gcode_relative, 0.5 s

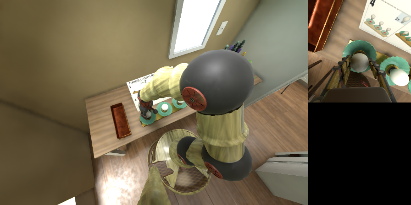R 350 164 141, 1 0 -100, 65 -76 1, 56. Base. Camera 38 180 901, 46 -10 -88, -21 -98 0

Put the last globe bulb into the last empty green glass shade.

G91 G1 X0.2 Y-0.2 Z-6.3 A0.0 B0.0 C0.0 S52.0
